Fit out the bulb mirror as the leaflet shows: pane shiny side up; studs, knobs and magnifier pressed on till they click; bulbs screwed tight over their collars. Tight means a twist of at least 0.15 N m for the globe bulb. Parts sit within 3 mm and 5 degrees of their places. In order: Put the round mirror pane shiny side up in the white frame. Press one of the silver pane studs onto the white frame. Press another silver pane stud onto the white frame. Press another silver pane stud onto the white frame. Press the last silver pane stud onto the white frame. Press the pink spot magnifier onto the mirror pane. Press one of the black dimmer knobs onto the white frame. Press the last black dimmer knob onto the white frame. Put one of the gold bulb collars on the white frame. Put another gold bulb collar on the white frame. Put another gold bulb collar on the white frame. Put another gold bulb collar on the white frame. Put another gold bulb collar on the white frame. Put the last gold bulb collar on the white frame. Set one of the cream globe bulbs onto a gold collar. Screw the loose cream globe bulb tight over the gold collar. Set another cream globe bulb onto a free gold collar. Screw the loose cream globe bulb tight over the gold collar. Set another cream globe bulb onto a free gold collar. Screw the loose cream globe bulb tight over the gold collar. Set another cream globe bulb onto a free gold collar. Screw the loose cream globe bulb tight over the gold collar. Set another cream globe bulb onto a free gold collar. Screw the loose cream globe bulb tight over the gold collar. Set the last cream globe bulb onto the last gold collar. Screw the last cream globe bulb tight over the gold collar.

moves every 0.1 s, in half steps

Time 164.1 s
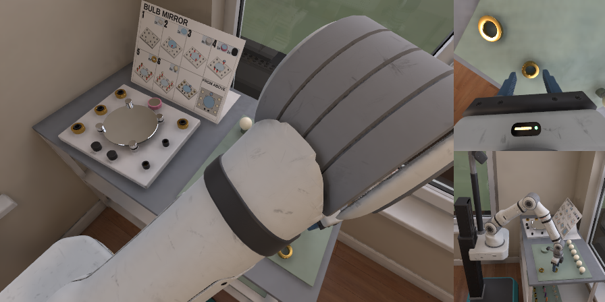C556 R567661303499600501469499595056e520526274

R500512500
hold
hold
hold
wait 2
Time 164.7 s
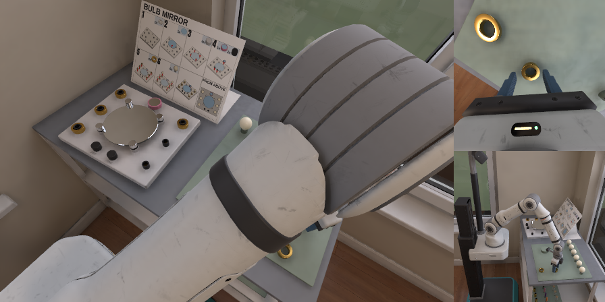C556 R567663303500600500469500595056e521527275

R497508502
R494518505
R495520504
R498514501
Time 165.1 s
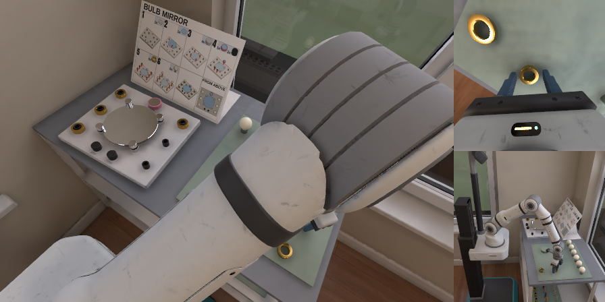C556 R567665304500600500469500595056e522529276

R500508500
hold
hold
R500500500500500500460
R500500500500500500460
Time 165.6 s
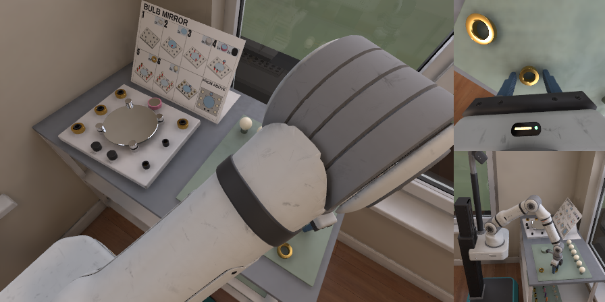C556 R567666304500600500469500595055e522530276

R500500500500500500460
R500500500500502500460
R500500500500502500460
R500500500500500500500
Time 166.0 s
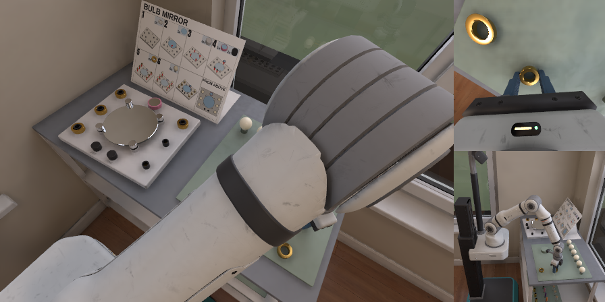C556 R567666304500600500469500595039e522530276

R500494500
R498470501
R491444505
R468428515
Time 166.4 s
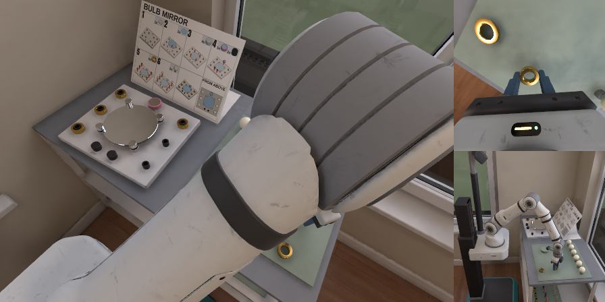C556 R566661304500600500469500595039e519526275

R447430527
R427452540
R415476547
R409492550
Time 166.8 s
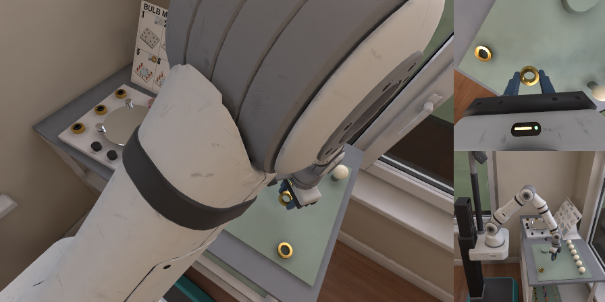C556 R552650312500600500469500595039e507517276

R407498551
R407500551501498502500
R407500551
R407500551
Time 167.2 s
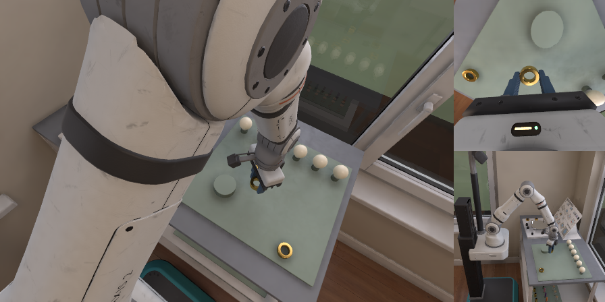C556 R530650324500600500468500595039e497514282

R407500554
R407500551
R407498551
R407498551
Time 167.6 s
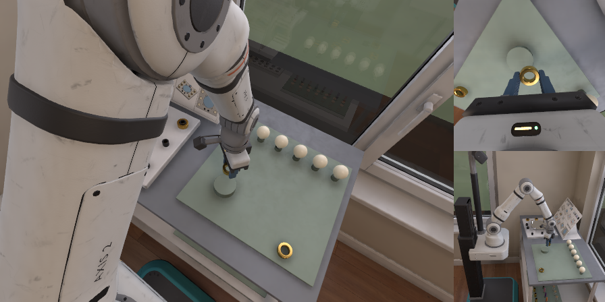C556 R512650334500600500468500595039e486513288

R407500551
R407500551
R407500551
R407500551501498502500
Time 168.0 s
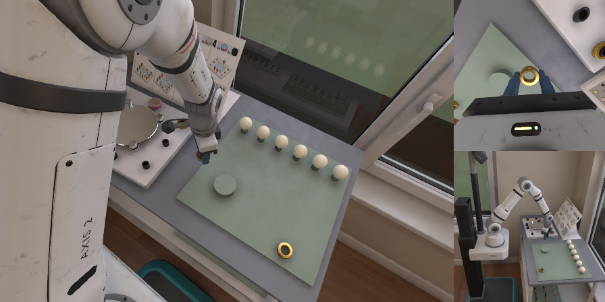C556 R490650346500600500468500595039e476514294

R407500551
R409498552
R409498552
R415502547
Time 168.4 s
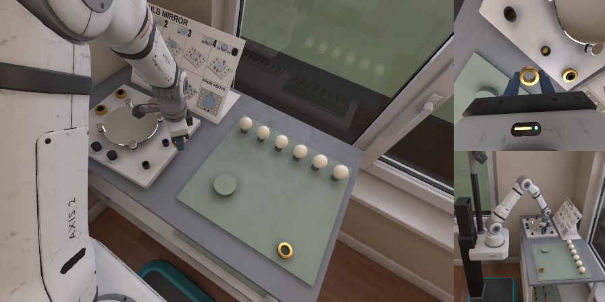C556 R473650356500600500468500595039e465516299

R426508541
R447516530
R468524518
R486520508
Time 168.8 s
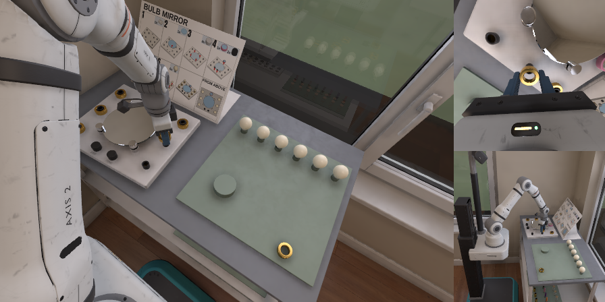C556 R461654363500600500468500595039e459520305

R496510501
hold
hold
R500500500
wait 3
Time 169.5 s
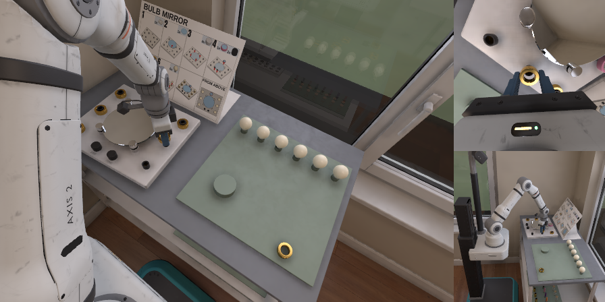C556 R461654363500600500468500595039e459521305

R502508499
R500518497
R500522497
R500522500
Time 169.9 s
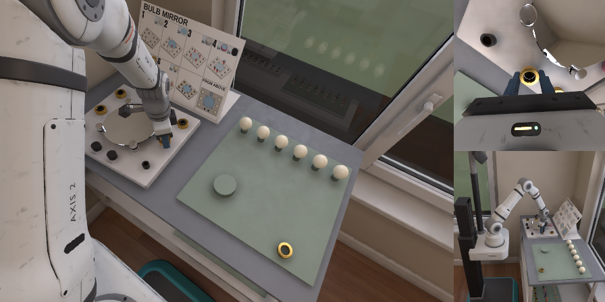C556 R461658362500600500468500595039e459523307

R500522500
R500520500
R500514500
R500508500500500500515
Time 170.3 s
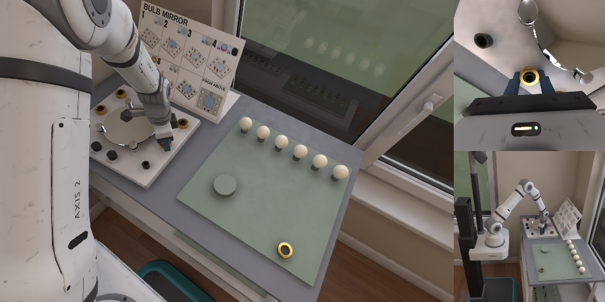C556 R461662362500600500468500595039e459525309

R500504500500500500511
hold
hold
hold
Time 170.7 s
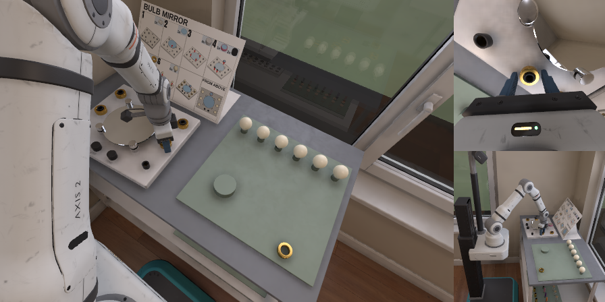C556 R461662362500600500468500595050e459526310

hold
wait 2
R503474498
R510448490
R533450468
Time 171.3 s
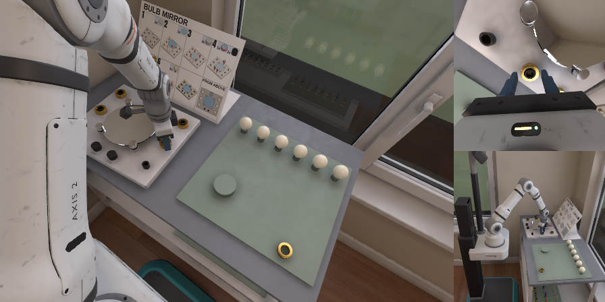C556 R462657362500600500468500595050e459522306

R560472444500500500506
R577488433
R579496429
R579500429499502498500
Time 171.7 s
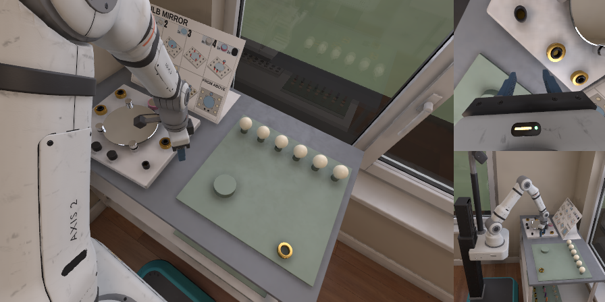C556 R476653348499600500468499595056e467515298

R579500429
R579500429
R579500429
R579500429
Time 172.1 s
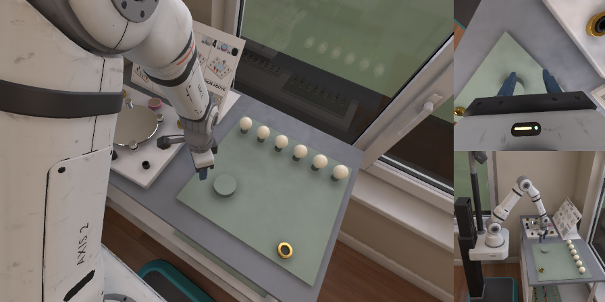C556 R493653334500600500468500595056e477512291

R579500429
R579500429499502498500
R579500429
R581500428
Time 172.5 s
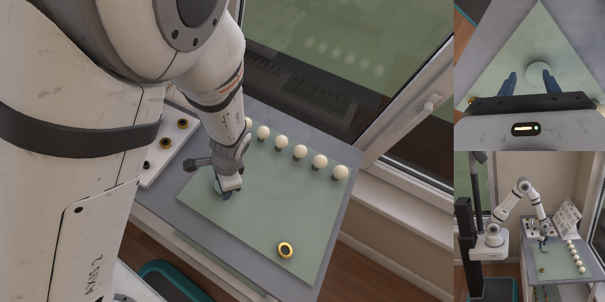C556 R510653318500600500469500595056e487510283

R581500428
R579500429
R579500429499502498500
R580498431
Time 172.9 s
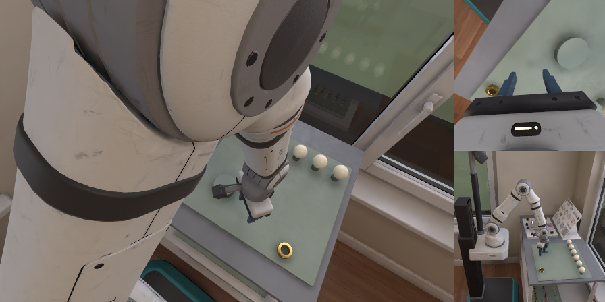C556 R526653303500600500470500595056e497510274

R579500429
R579500429
R580504431
R571516438
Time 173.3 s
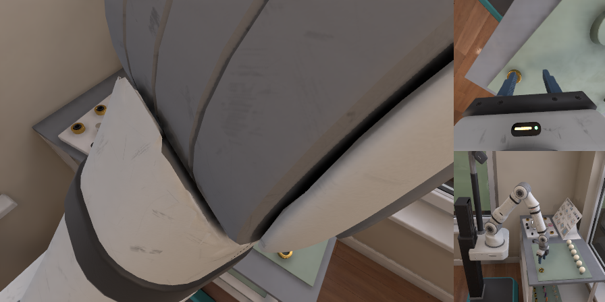C556 R543653288500600500470500595056e506511266

R558532448499502498500
R535540470
R517540489
R504526499
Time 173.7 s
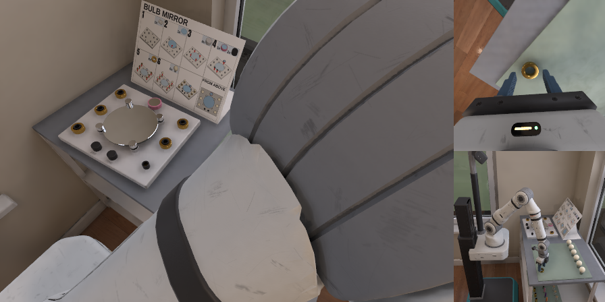C556 R551661281500600500471500596056e516517264

R500512500
R500502500500500500500
R498502501
hold
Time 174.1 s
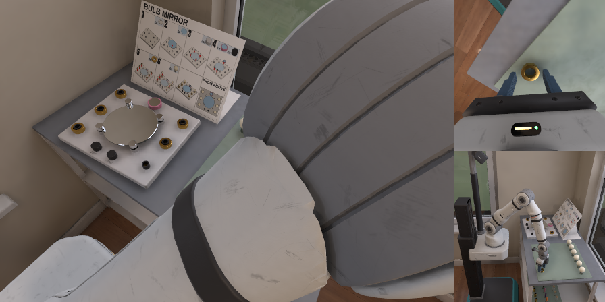C556 R551662281500600500471500596056e517518264

R500500500
hold
hold
R498508501
R498516504
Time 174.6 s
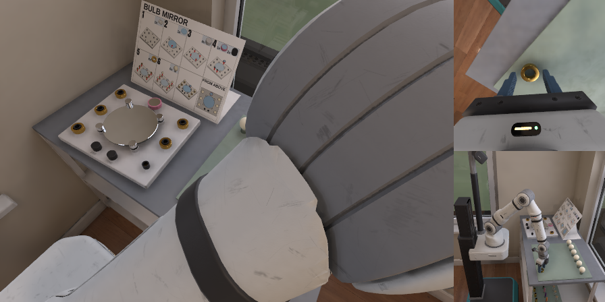C556 R551664281500600500471500596056e517518265

R500520503
R501516502
R500508500
hold
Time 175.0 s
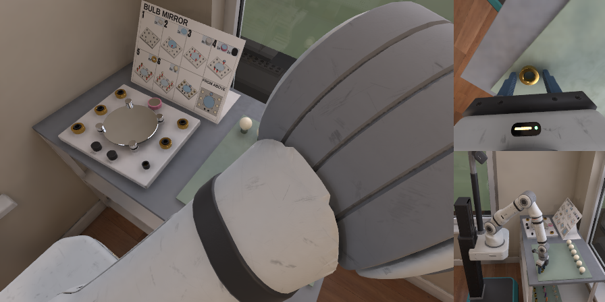C556 R551666282500600500471500596056e519521266

hold
R500500500500500500460
R500500500500500500460
R500500500500500500460
R500500500500500500460
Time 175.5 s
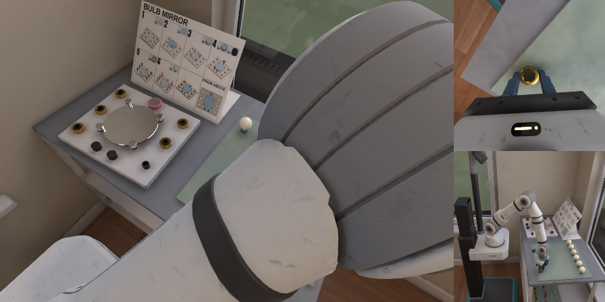C556 R551666282500600500471500596039e519521266

R500500500500500500460
hold
R498484501
R496454501
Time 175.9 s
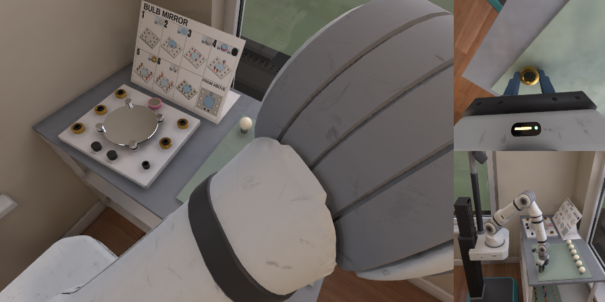C556 R551665282500600500471500596039e518520266

R479430509
R453424525
R430442541
R412468550
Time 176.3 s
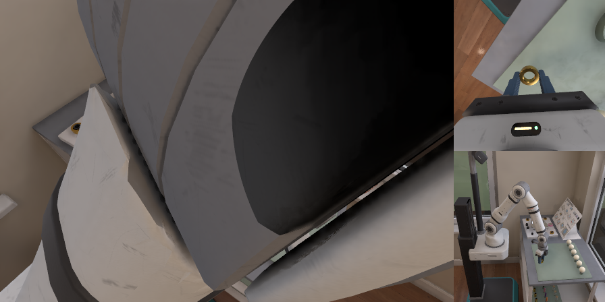C556 R540650288500600500471500596039e505509264

R406488555
R404496556
R401500556501502502500
R401502556
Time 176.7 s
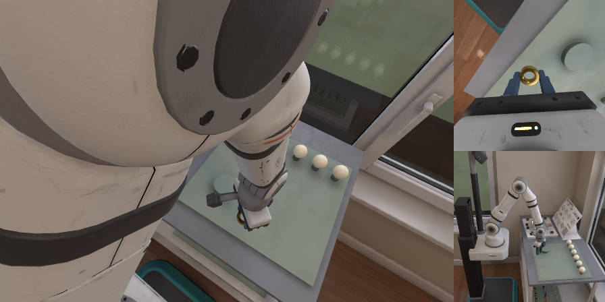C556 R519649300501600499472501596039e493506270

R402500557
R402500557
R402500557
R401502556
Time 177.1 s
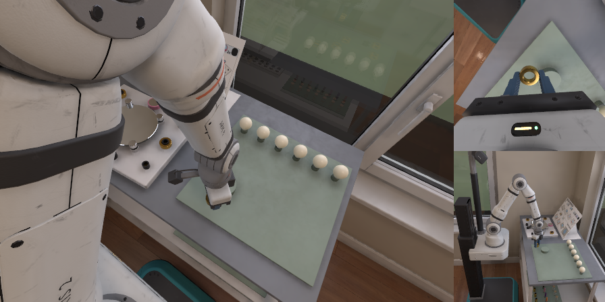C556 R501649310501600499472501596039e481505277

R400502557
R401500559
R402500557
R402500557
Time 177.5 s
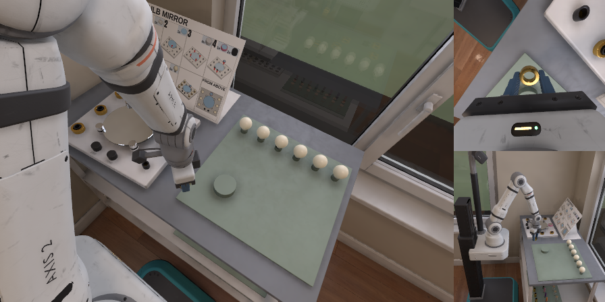C556 R481649322501600499472501596039e469506284

R402500557501502502500
R401500559
R404502556
R410504551
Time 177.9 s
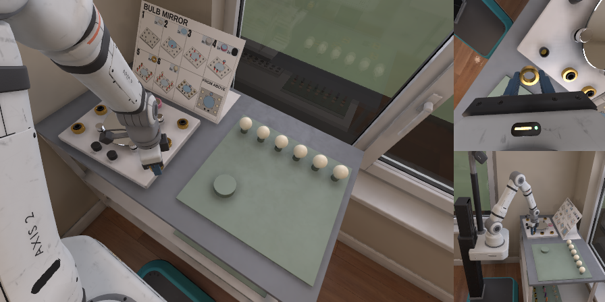C556 R460649334501600500472501596039e458508289

R428512542
R451524529
R475524517
R491514507
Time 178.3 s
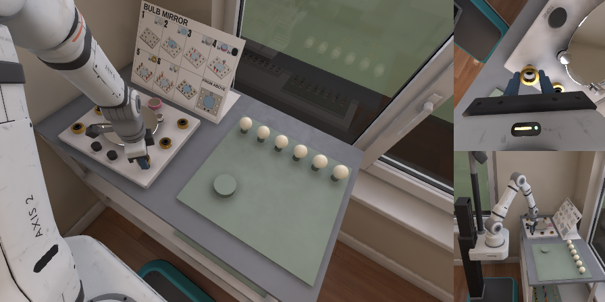C556 R449654340501600500472500596039e452512295

R498506501501500502500
hold
hold
R500500500
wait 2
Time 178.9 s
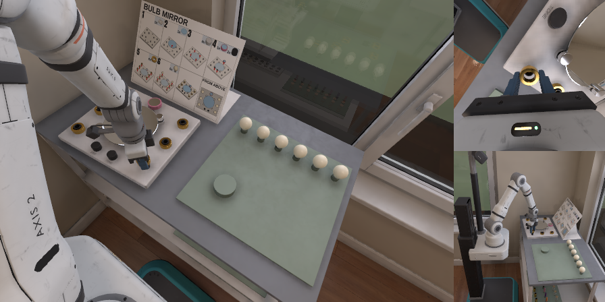C556 R449654340500600500472500596039e452513296

R502510499
R502520499
R503524500
R501522502
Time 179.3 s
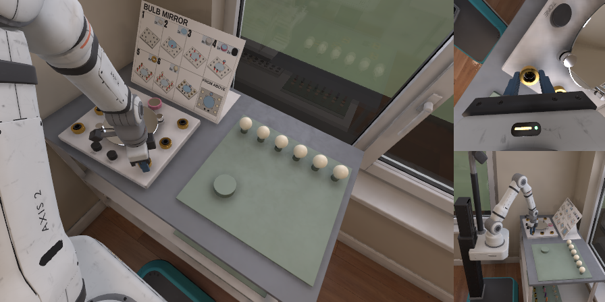C556 R449658340500600500472500596039e452515298

R500520500
R500520500
R500516500
R500508500500500500514
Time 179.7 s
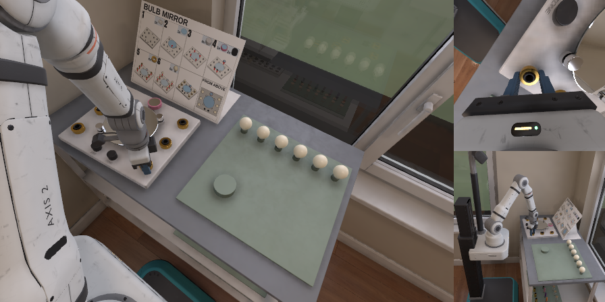C556 R449662340500600500472500596039e452517301

R499504498500500500512
hold
R500504497
hold
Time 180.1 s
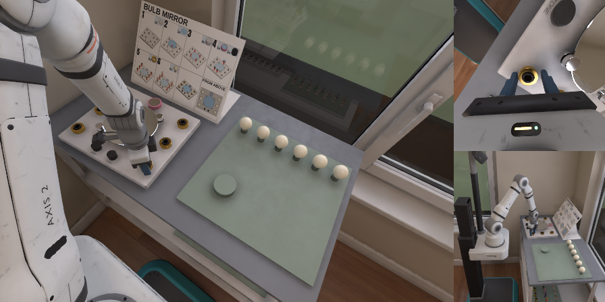C556 R449662341500600500472500596049e452518302

hold
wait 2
R502474496500494500500
R507446499500486500500
R522428511500476500500
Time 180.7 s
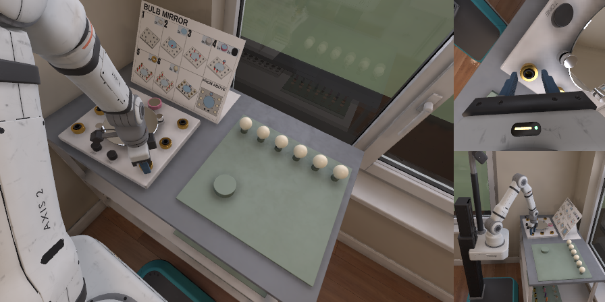C556 R450656341500600500468500595051e452514297

R539434520499468498511
R556452532499464498500
R570470539500462500500
R576486544500464500500
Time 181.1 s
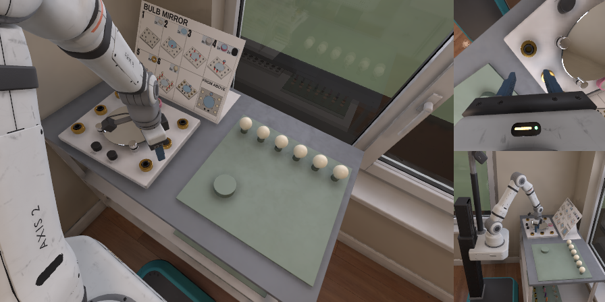C556 R461646347500600500445500583062e458510293

R576494544500464500500
R576498544499462498500
R578500543500462497500
R577500546502464499500
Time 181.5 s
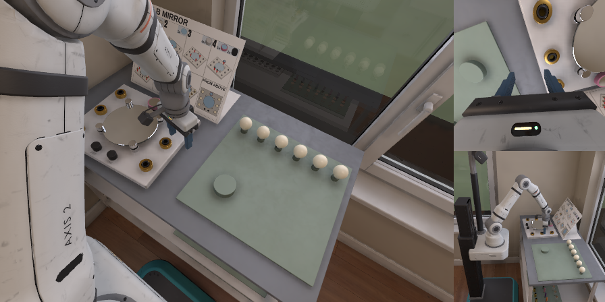C556 R477645356500600500424500565062e467514297

R576500544500464500500
R576498544500464500500
R578498543502464499500
R578500543502464499500
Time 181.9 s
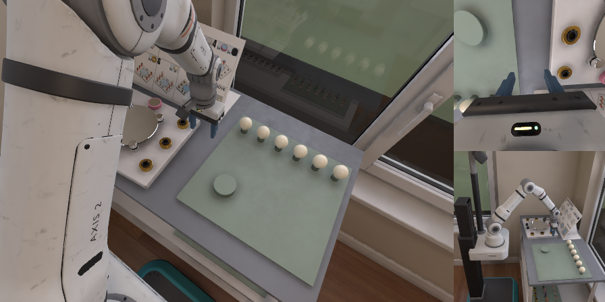C556 R494645366499600500410499543062e475520302

R576500544500462497500
R576500544499462498500
R576498544500464500500
R578498543502464499500
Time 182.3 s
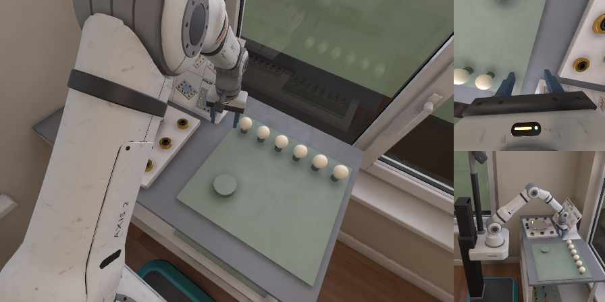C556 R510645375499600500401500517062e484528307

R576500544502464499500
R574506541500464500500
R568514538500466500500
R544526526500472497500
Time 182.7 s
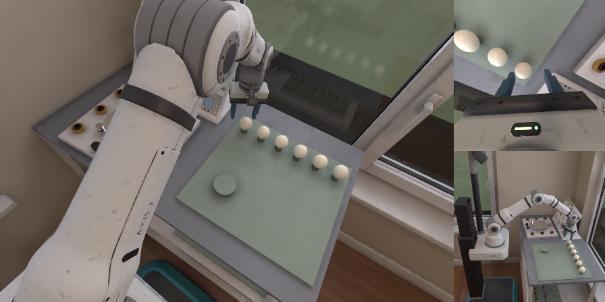C556 R526646384499600500400499490062e492539312

R520534512500480497500
R505526503502490499500
R503512500
R500502500
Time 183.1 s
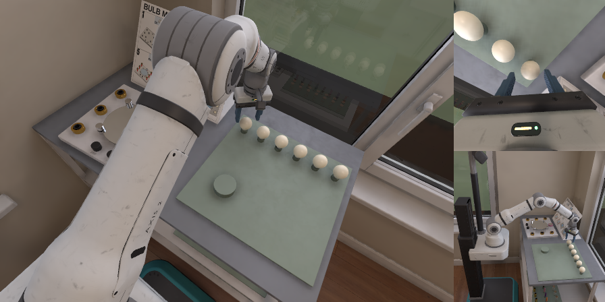C556 R529652386500600500402500481062e494544314

R497500500500500500500
hold
hold
hold
R498512497
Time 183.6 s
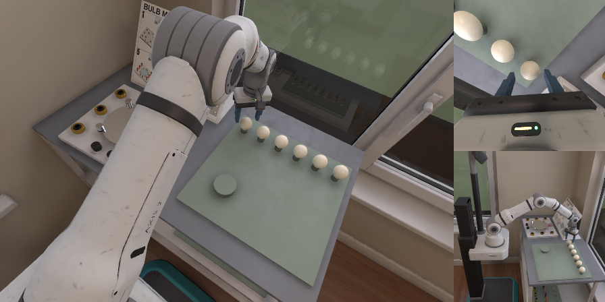C556 R528652386500600500402500481062e494544314

R498526494
R499532496
R499526498
R499514498
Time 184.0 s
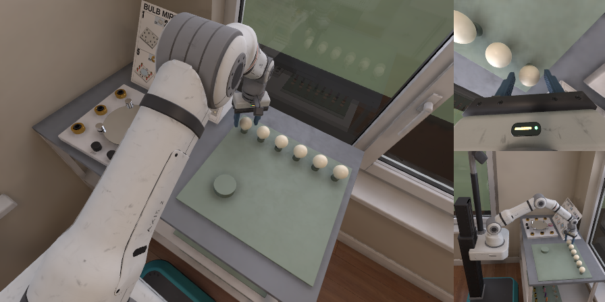C556 R528658385500600500402500481062e494546315

hold
R500498500
R500498500500500500460
R500500500500500500460
R500500500500500500460
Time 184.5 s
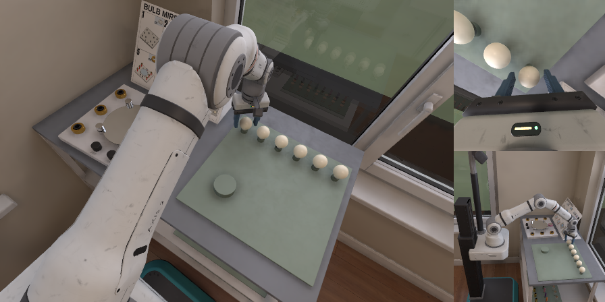C556 R528658385500600500402500481057e494546315

R500500500500500500460
R500498500500500500460
R500498500500500500490
R500494500500498500490
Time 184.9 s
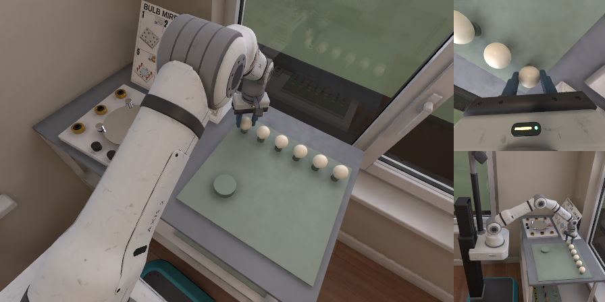C556 R528658385500600500402500481044e494546315

R499470498500488500490
R494442499500478500500
R478422505500470500500
R459422510500466500500
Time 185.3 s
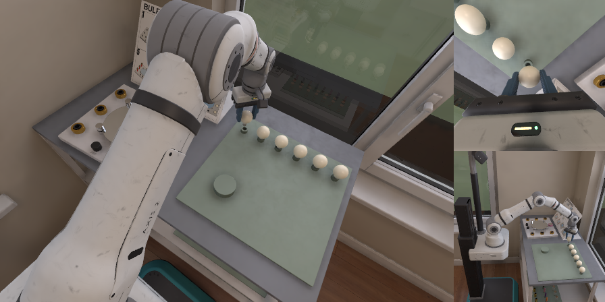C556 R526648385500600500406500467044e492540313

R437438517500464500500
R418460522500464500500
R408482525500464500500
R404494528500464500500
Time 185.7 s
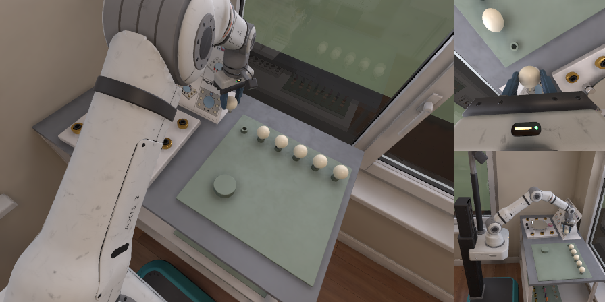C556 R510638390500600500418500443044e483534312

R403500526500464500500
R403500526500464500500
R403500526500464500500
R406500526500464500500
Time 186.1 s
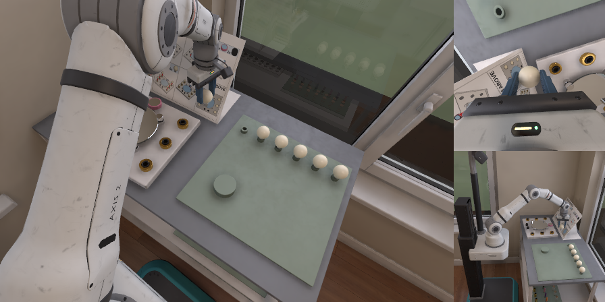C556 R489638396501600500436500423044e472534315

R406500526500462500500
R404500528500462500500
R403498526500464500500
R403500526498464501500
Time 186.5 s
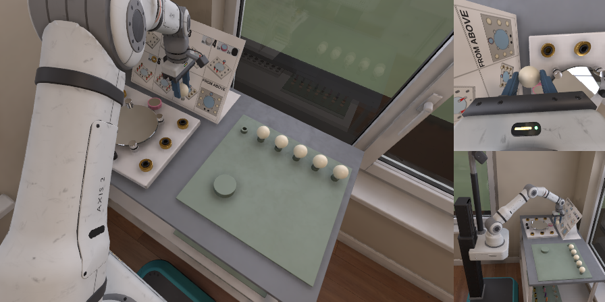C556 R469638401501600500459500409044e462537318

R406500526500464503500
R406500526501464502500
R403498526500464500500
R403498526500464500500
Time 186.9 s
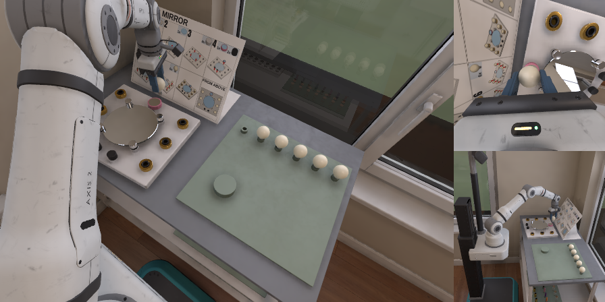C556 R449638407500600500485500401044e452542321

R404500528500464500500
R406500526501464502500
R403500526501464502500
R405502525500464500500
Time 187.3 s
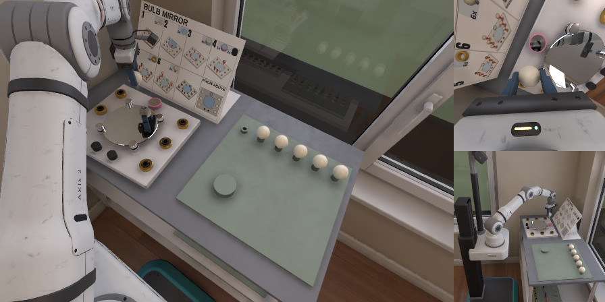C556 R428638413500600500512500401044e442551325

R410510525500466500500
R421520522501468502500
R448532516501474502500
R473534508500482500500
